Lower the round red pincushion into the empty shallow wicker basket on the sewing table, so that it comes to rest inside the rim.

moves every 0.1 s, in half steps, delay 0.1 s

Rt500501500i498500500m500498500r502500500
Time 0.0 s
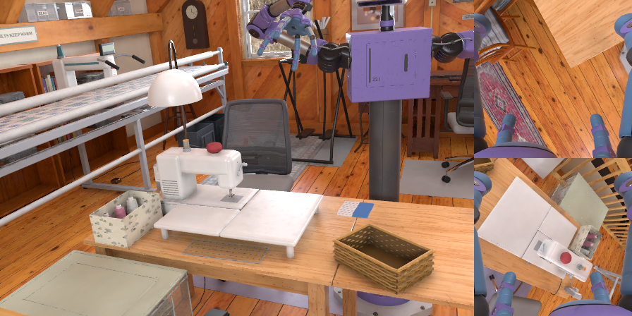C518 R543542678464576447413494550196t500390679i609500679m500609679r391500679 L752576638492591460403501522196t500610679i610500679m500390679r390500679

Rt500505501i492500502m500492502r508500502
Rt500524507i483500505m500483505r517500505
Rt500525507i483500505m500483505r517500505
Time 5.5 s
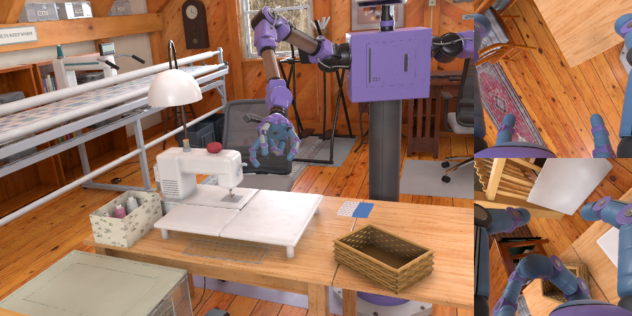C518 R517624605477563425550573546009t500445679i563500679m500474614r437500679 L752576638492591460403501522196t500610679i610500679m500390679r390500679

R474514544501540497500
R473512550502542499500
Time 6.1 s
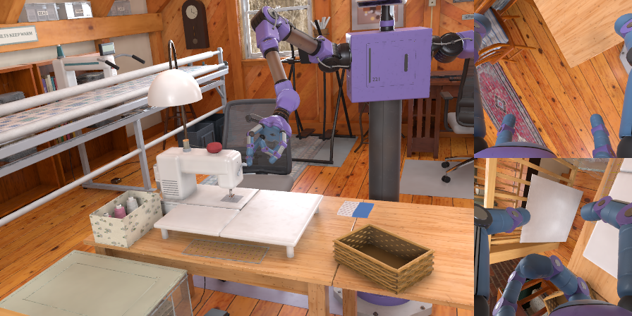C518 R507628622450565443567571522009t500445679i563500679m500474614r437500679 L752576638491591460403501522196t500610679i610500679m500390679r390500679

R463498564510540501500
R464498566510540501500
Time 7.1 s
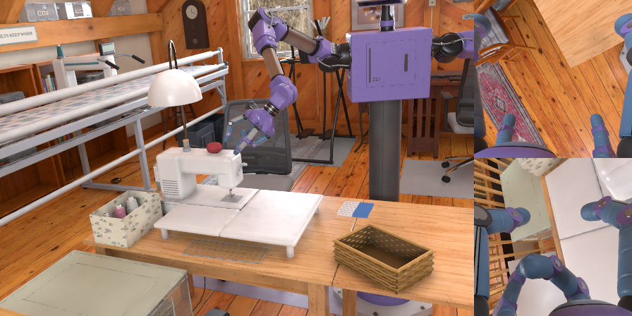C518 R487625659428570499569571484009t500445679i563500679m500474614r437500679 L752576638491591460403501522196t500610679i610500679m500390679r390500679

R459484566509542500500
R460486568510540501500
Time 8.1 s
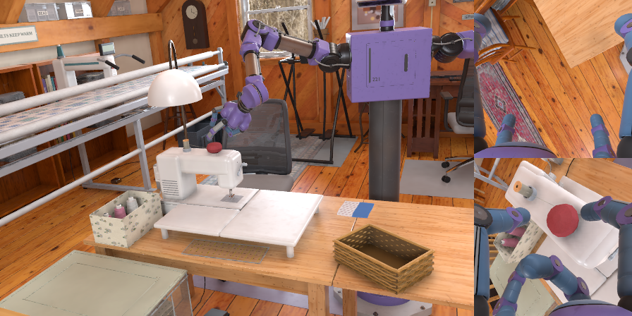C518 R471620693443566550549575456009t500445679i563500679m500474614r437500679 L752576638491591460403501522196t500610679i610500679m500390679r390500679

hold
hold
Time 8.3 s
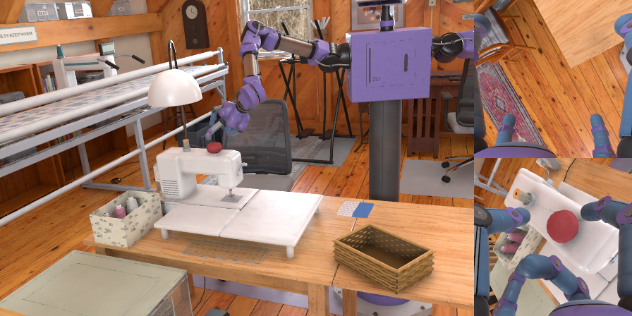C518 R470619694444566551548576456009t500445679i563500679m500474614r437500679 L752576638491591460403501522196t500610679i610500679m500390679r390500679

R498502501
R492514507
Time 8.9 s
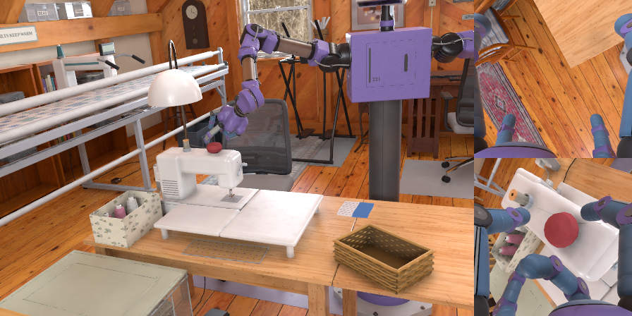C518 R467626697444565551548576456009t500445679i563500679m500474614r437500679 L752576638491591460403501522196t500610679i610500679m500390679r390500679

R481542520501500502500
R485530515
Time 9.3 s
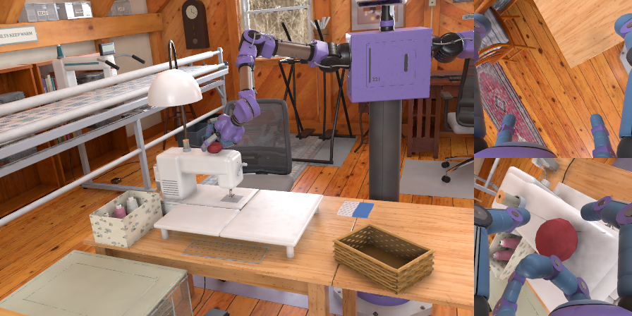C518 R464634701444565552548576456009t500445679i563500679m500474614r437500679 L752576638491591460403501522196t500610679i610500679m500390679r390500679

hold
hold
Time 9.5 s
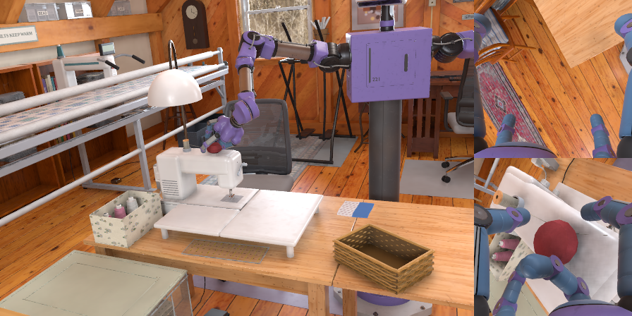C518 R463635701444565551548576456009t500445679i563500679m500474614r437500679 L752576638491591460403501522196t500610679i610500679m500390679r390500679

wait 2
R500500500t500510500i493500502r507500502
hold
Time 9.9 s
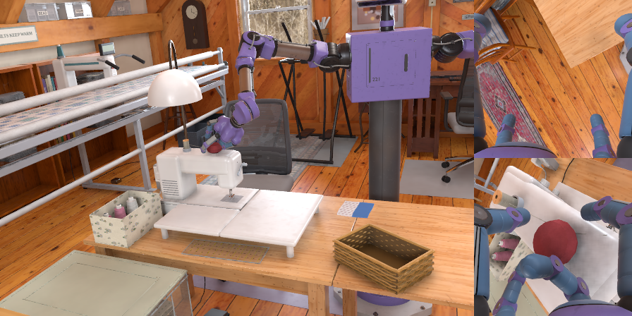C518 R463635701444565551548576456009t500446679i562500679m500474614r438500679 L752576638492591460403501522196t500610679i610500679m500390679r390500679

Ri493500503r507500503
Ri492500502r508500502
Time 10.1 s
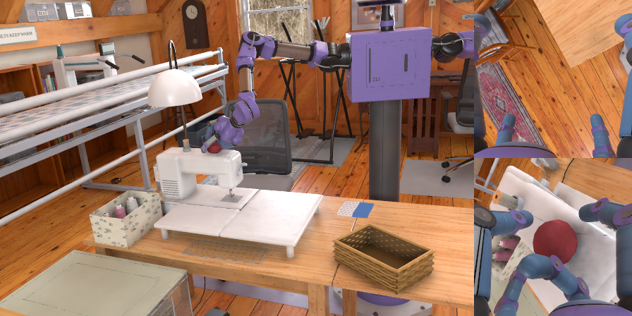C518 R463635701444565551548576456000t500454679i557500681m500474614r443500681 L752576638492591460403501522196t500610679i610500679m500390679r390500679

Ri490500501r510500501
Ri488500499r512500499
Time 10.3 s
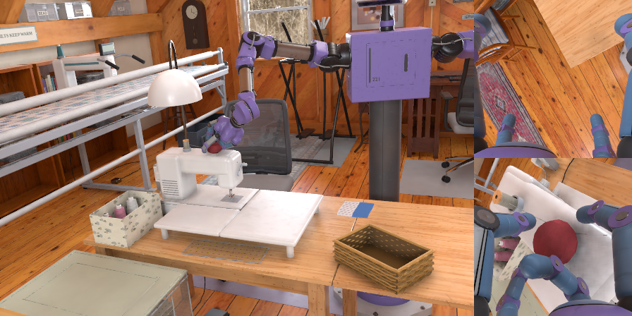C518 R463635701444565551548576456000t500455679i553500682m500474614r447500682 L752576638492591460403501522196t500610679i610500679m500390679r390500679

Ri488500499r512500499
Ri488500498r512500498
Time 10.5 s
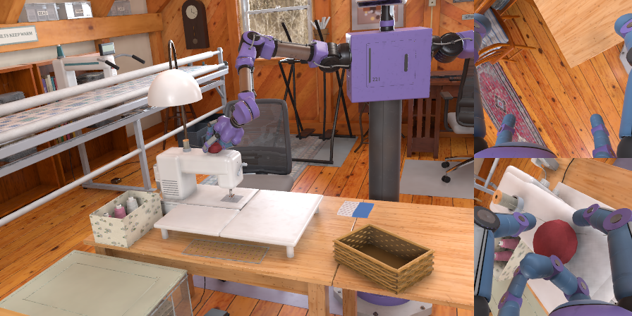C518 R463635701444565551548576456000t500455679i546500682m500474614r454500682 L752576638492591460403501522196t500610679i610500679m500390679r390500679

Ri488500498r512500498
Ri489500498r512500498
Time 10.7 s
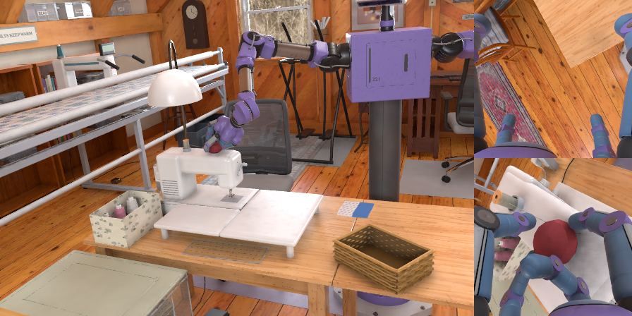C518 R463635701444565551548576456000t500455679i540500681m500474614r460500681 L752576638492591460403501522196t500610679i610500679m500390679r390500679

Ri491500498r509500498
hold
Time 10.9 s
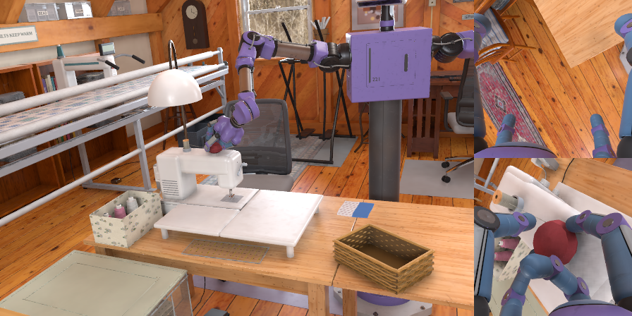C518 R463635701444565551548576456000t500455679i536500681m500474614r464500681 L752576638492591460403501522196t500610679i610500679m500390679r390500679

hold
R503490496
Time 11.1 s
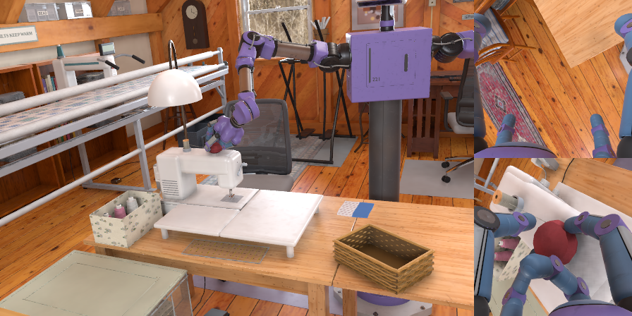C518 R463635701444565551548576456000t500455679i535500681m500474614r465500681 L752576638492591460403501522196t500610679i610500679m500390679r390500679

R506476494
R512458489
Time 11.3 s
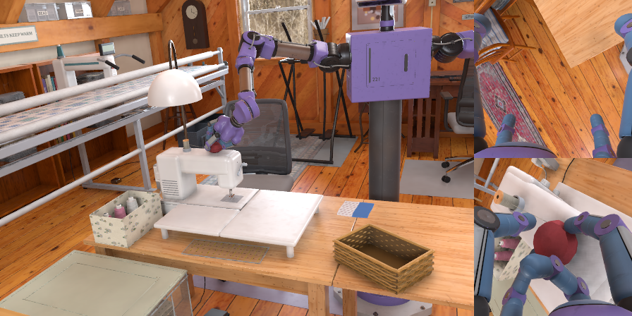C518 R464633701444565551548576456000t500455679i535500681m500474614r465500681 L752576638492591460403501522196t500610679i610500679m500390679r390500679

R518446483
R528436473501494497500
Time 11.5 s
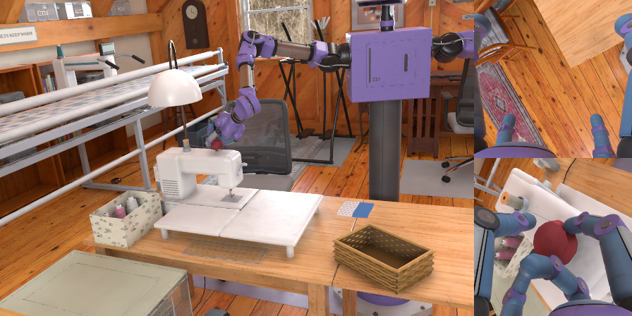C518 R466627699444565551548576456000t500455679i535500681m500474614r465500681 L752576638492591460403501522196t500610679i610500679m500390679r390500679

R537438468500486496500
R532456471500482496500
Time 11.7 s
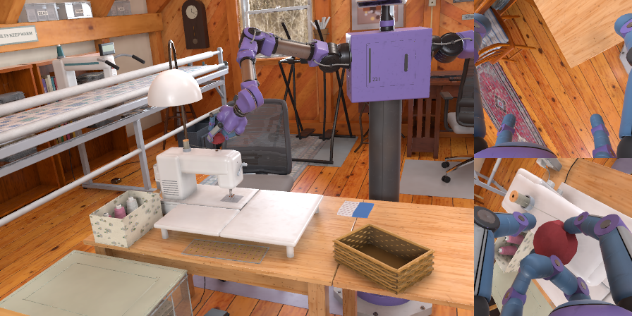C518 R470620695442566548551575458000t500455679i534500681m500474614r465500681 L753576638492591460403501522196t500610679i610500679m500390679r390500679

R524478477500478496500
R515494482501480497500
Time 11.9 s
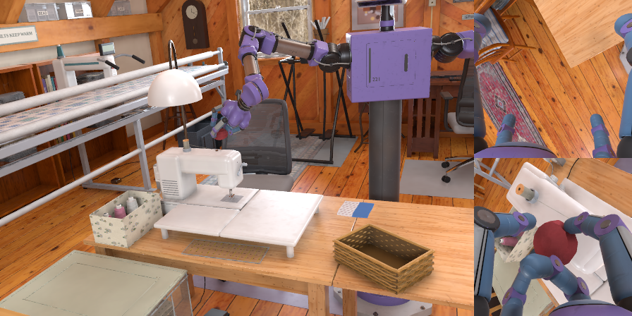C518 R472618692440567544555574462000t500455679i534500681m500474614r465500681 L753576638492591460403501522196t500610679i610500679m500390679r390500679

R509500488501486497500
hold
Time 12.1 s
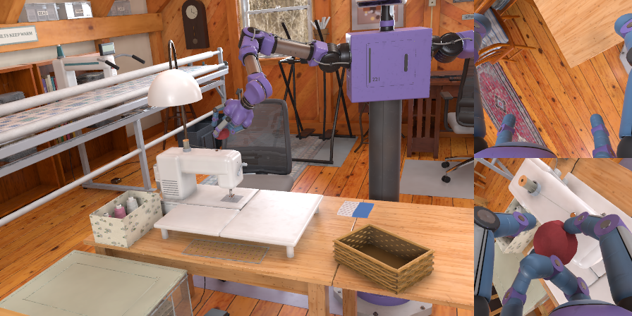C518 R473618691438567540558574466000t500455679i534500681m500474614r465500681 L752576638492591460403501522196t500610679i610500679m500390679r390500679

R502500499500498500500
R500500500
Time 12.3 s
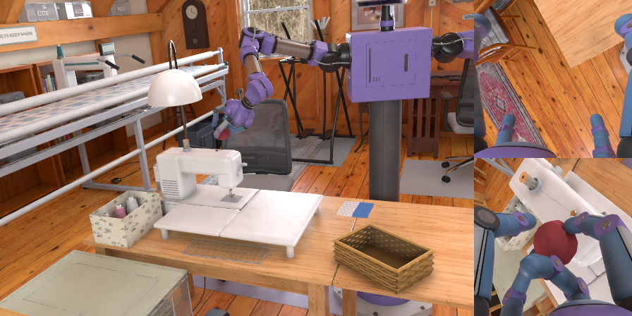C518 R473618691438567540558574466000t500455679i534500681m500474614r465500681 L753576638492591460403501522196t500610679i610500679m500390679r390500679

hold
hold
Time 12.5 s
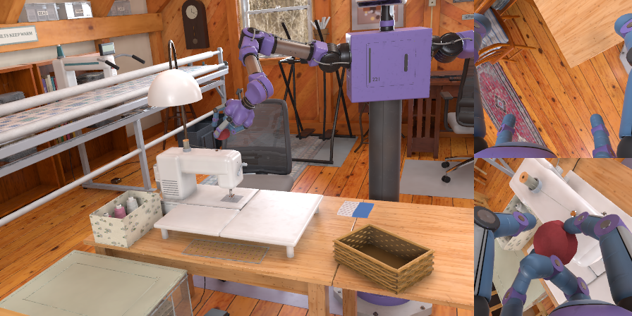C518 R473618691438567540558574466000t500455679i534500681m500474614r466500681 L752576638492591460403501522196t500610679i610500679m500390679r390500679

R506500494499492498500
R511500487499484498500
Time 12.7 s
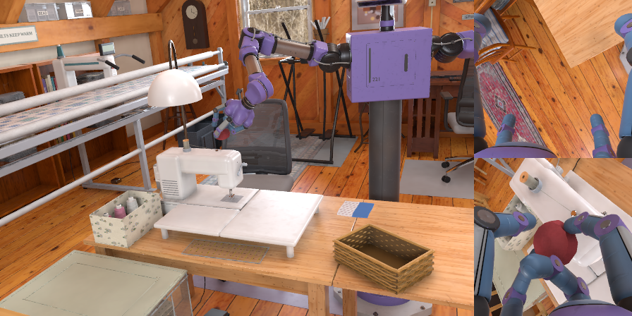C518 R474618690437568538559574467000t500455679i534500681m500474614r466500681 L752576638492591460403501522196t500610679i610500679m500390679r390500679

R518500474496476497500
R523502464495470498500
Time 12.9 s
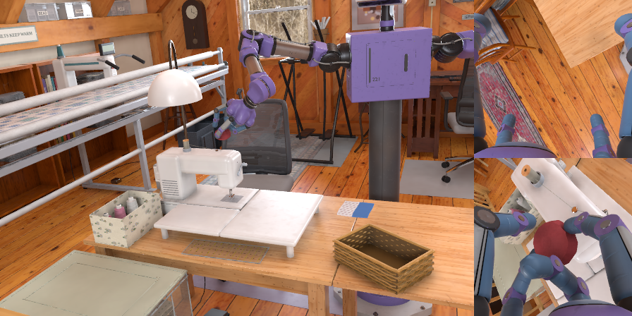C518 R475618688435569532562573472000t500455679i534500681m500474614r466500681 L752576638491591460403501522196t500610679i610500679m500390679r390500679

R528504457493464499500
R532506450491462500500
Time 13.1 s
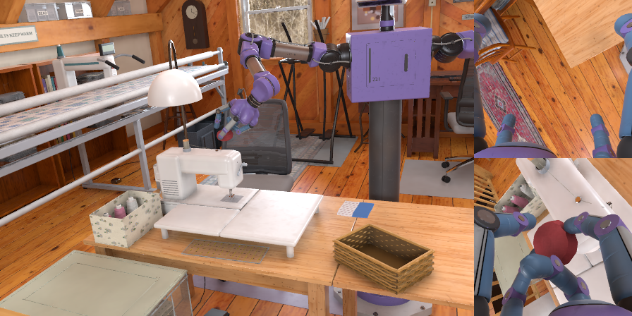C518 R478618683432570523566572478000t500455679i534500681m500474614r466500681 L753576638492591460403501522196t500610679i610500679m500390679r390500679

R537510443488460500500
R538514437488460500500
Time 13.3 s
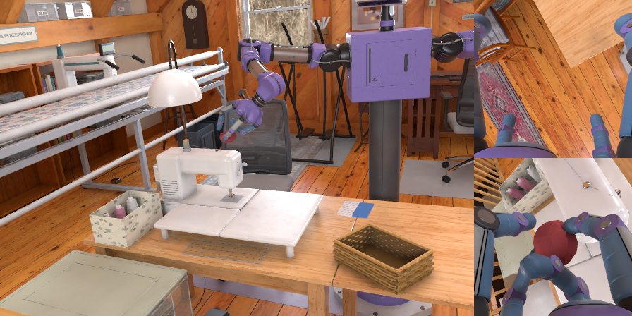C518 R482619677430570510569571485000t500455679i534500681m500474614r466500681 L753576638491591460403501522196t500610679i610500679m500390679r390500679

R539520435486462499500
R540522432486462499500
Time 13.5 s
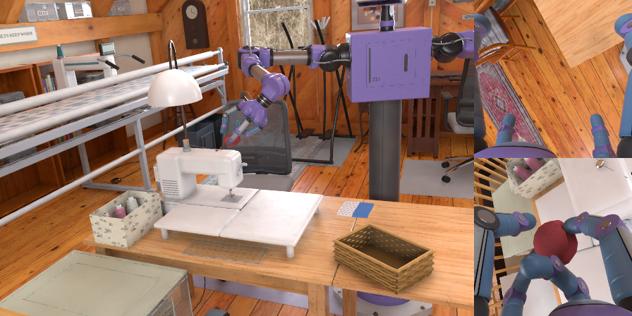C518 R486621670429571498571570492000t500455679i534500681m500474614r466500681 L752576638492591460403501522196t500610679i610500679m500390679r390500679

R546528431486460496500
R548532430486460496500
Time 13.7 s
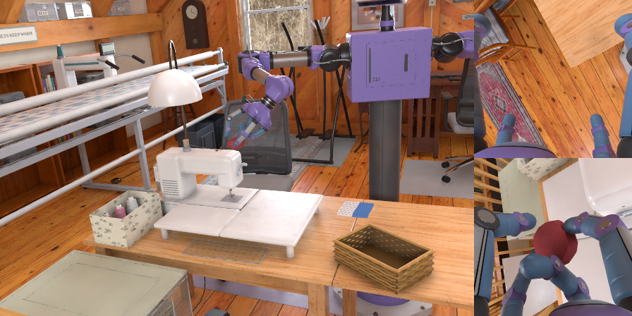C518 R490623663431571485572569499000t500455679i534500681m500474614r466500681 L752576638492591460403501522196t500610679i610500679m500390679r390500679

R549536427485460494500
R552538425484462493500
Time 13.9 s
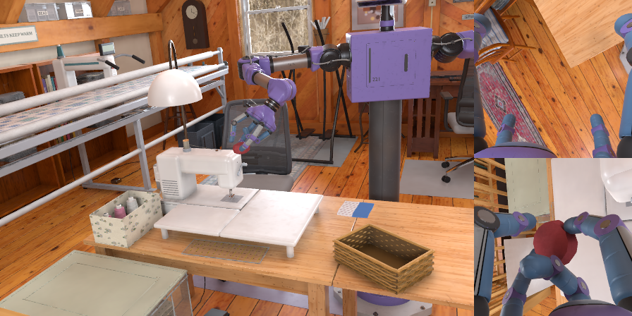C518 R495627655436572472573568506000t500455679i534500681m500474614r466500681 L753576638492591460403501522196t500610679i610500679m500390679r390500679

R556540425484462493500
R562542426485460494500
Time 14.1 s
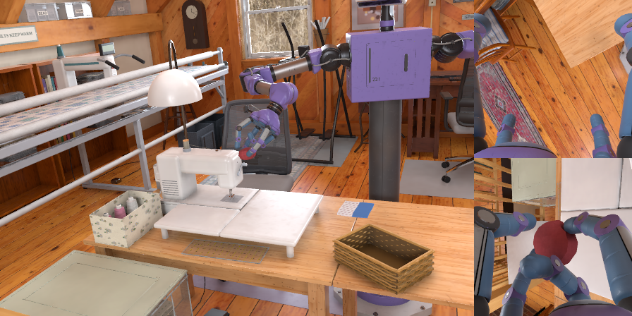C518 R501631647442572461574566512000t500455679i534500681m500474614r466500681 L752576638492591460403501522196t500610679i610500679m500390679r390500679

R561540429486462496500
R562538431488466495500
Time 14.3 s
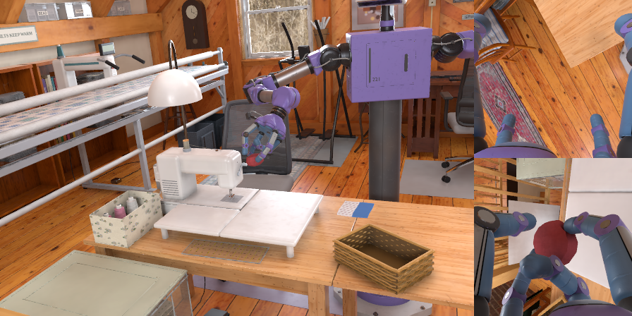C518 R508635640450571451573566520000t500455679i534500681m500474614r466500681 L753576638492591460403501522196t500610679i610500679m500390679r390500679

R564536434488468495500
R566534438489470497500
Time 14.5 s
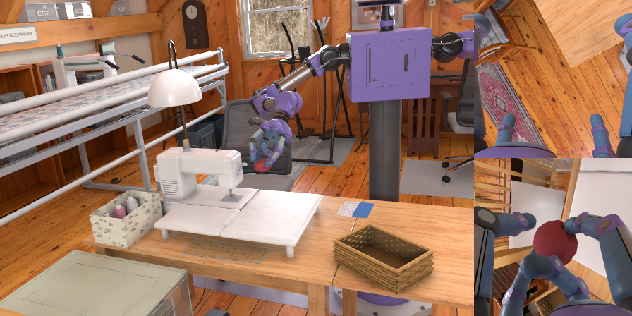C518 R515638632457570443572565526000t500455679i534500681m500474614r466500681 L753576638492591460403501522196t500610679i610500679m500390679r390500679

R567534440490472499500
R571534438493474499500
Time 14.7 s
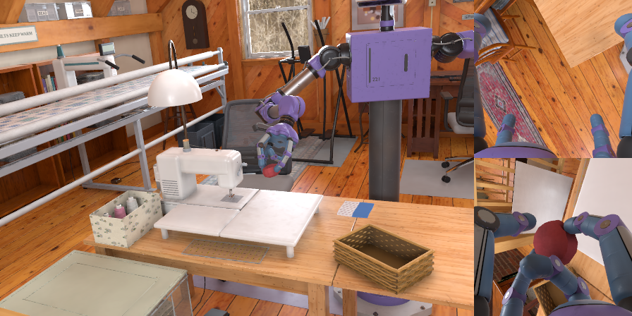C518 R522641626464569437569565531000t500455679i534500681m500474614r466500681 L753576638492591460403501522196t500610679i610500679m500390679r390500679

R572534437494476501500
R578536435494478501500
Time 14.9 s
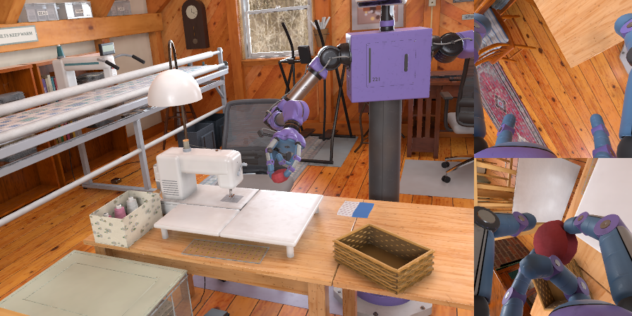C518 R529645619469567433566566536000t500455679i534500681m500474614r466500681 L753576638492591460402501522196t500610679i610500679m500390679r390500679

R584538433497478502500
R586538433499478503500
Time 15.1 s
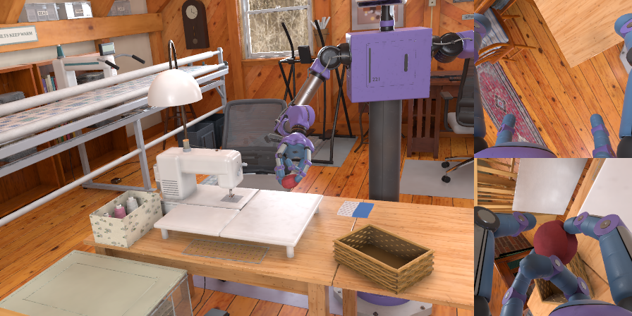C518 R538649612475567430562567541000t500455679i534500681m500474614r466500681 L753576638492591460402501522196t500610679i610500679m500390679r390500679

R586538433499478503500
R586538433499480503500
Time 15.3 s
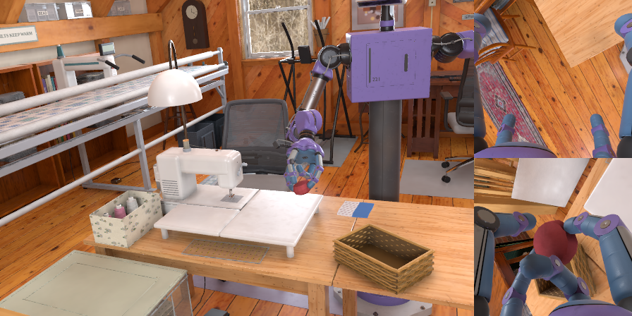C518 R547652605480566428558567546000t500455679i534500681m500474614r466500681 L753576638492591460402501522196t500610679i610500679m500390679r390500679

R585536432501480502500
R587536431501482502500
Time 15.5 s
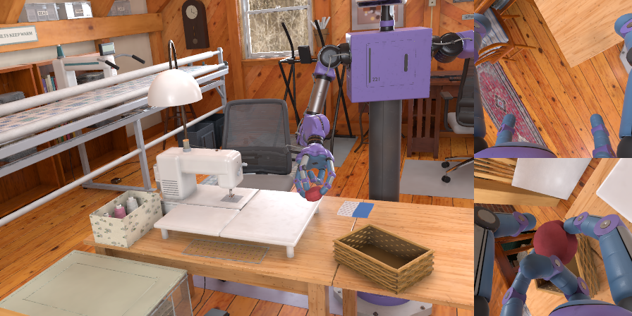C518 R557656597484567427554567550000t500455679i534500681m500474614r466500681 L753576638492591460402501522196t500610679i610500679m500390679r390500679

R585536432501482502500
R585538432500482500500
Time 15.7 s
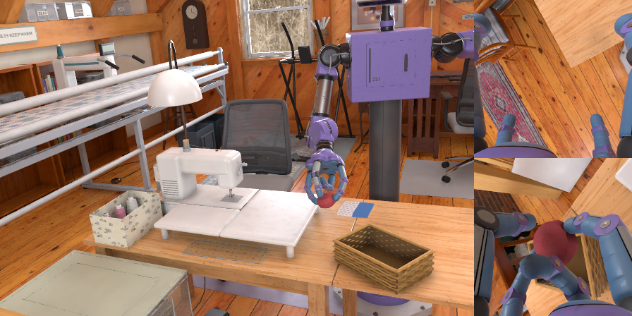C518 R566660590489567427550568554000t500455679i534500681m500474614r466500681 L753576638492591460402501522196t500610679i610500679m500390679r390500679

R585536432500482500500
R585538432500482500500
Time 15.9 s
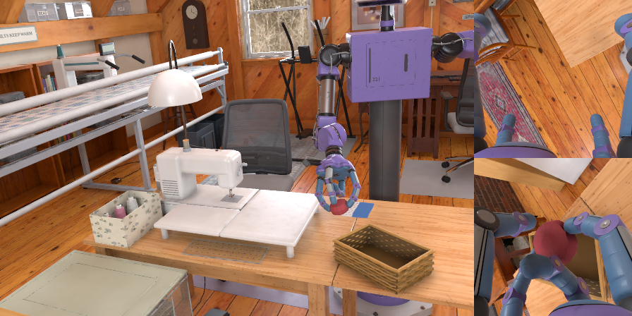C518 R575664583493567426546567557000t500455679i534500681m500474614r466500681 L753576638492591460402501522196t500610679i610500679m500390679r390500679

R584536433501482502500
R580534439498484501500
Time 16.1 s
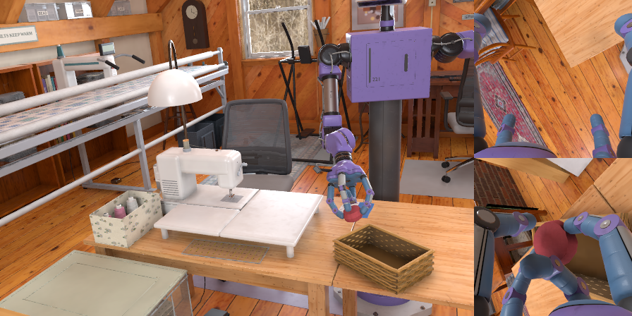C518 R584667575498568426542567561000t500455679i534500681m500474614r466500681 L753576638492591460402501522196t500610679i610500679m500390679r390500679

R574528447498486501500
R558522461498490501500
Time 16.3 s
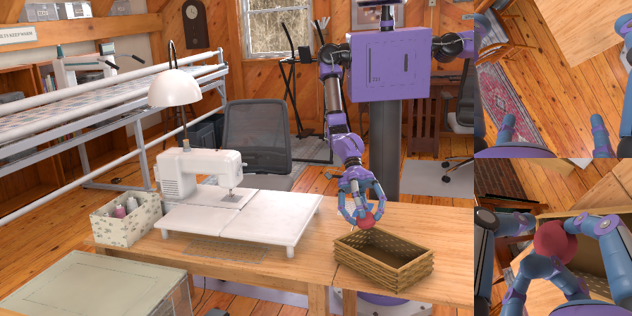C518 R592670569501567426538568563000t500455679i534500681m500474614r466500681 L753576638492591460402501522196t500610679i610500679m500390679r390500679

R542514472498492501500
R521510488
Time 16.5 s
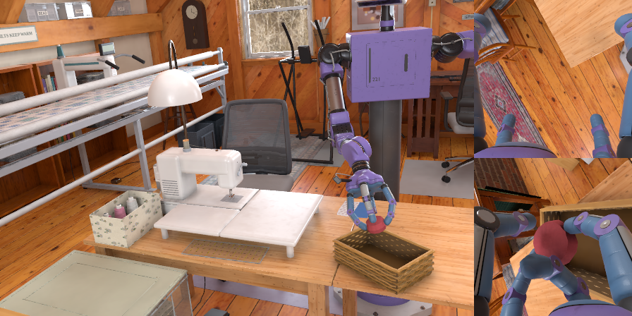C518 R597672566503567426536568563000t500455679i534500681m500474614r466500681 L753576638492591460403501522196t500610679i610500679m500390679r390500679

hold
R500502500
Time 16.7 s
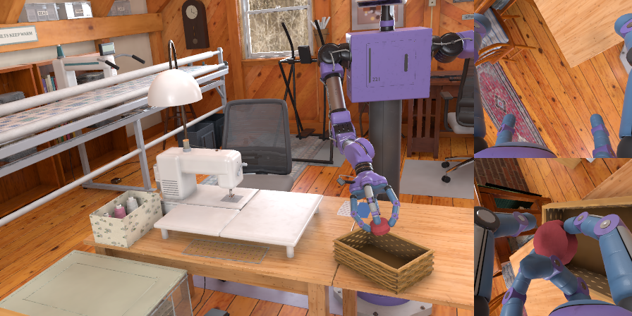C518 R598672566504567426536569563000t500455679i534500681m500474614r466500681 L752576638492591460403501522196t500610679i610500679m500390679r390500679

hold
hold
R502520503506498499500
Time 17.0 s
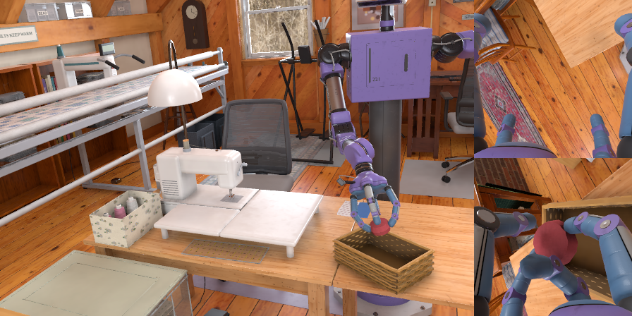C518 R598672566504567426536569563000t500455679i534500681m500474614r466500681 L753576638492591460403501522196t500610679i610500679m500390679r390500679

R503540505512496500500
R504558507517494502500
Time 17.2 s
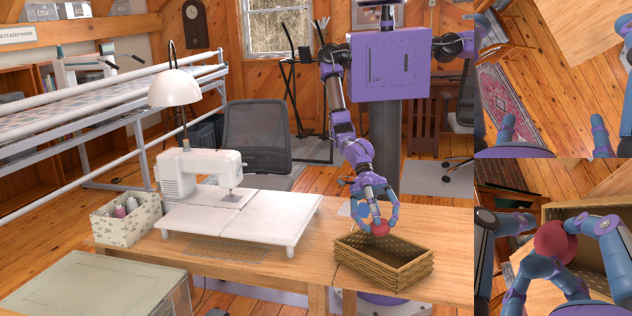C518 R598675566505569428535567566000t500455679i534500681m500474614r466500681 L752576638492591460403501522196t500610679i610500679m500390679r390500679

R505566509522494502500
R504572507522492502500
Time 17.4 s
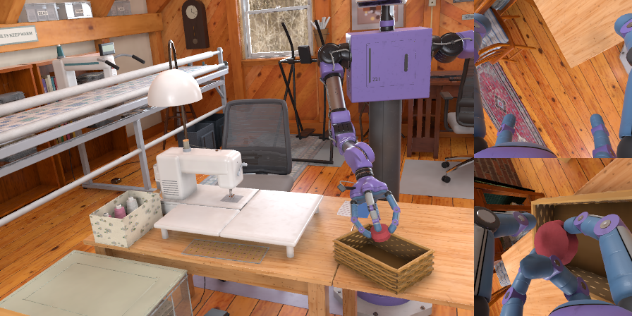C518 R598682567506573432533562571000t500455679i534500681m500474614r466500681 L752576638492591460403501522196t500610679i610500679m500390679r390500679

R501574506522492502500
R501570506
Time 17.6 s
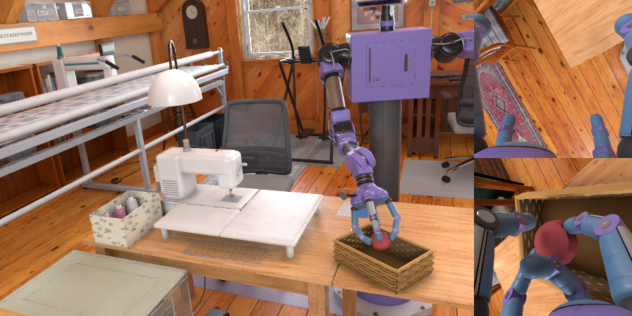C518 R599690568507579439531557576000t500455679i534500681m500474614r466500681 L753576638492591460403501522196t500610679i610500679m500390679r390500679

R502564503
R503558505
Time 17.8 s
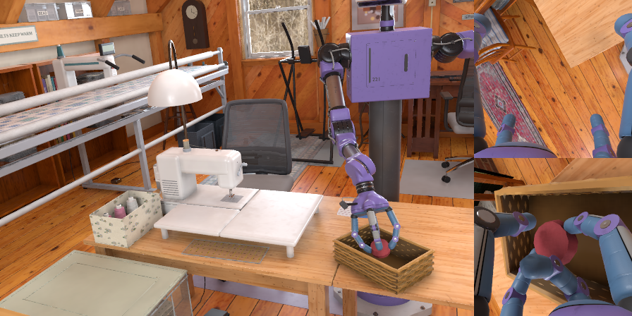C518 R599697568508581442530554579000t500455679i534500681m500474614r466500681 L752576638492591460403501522196t500610679i610500679m500390679r390500679

R501546502
R501532502
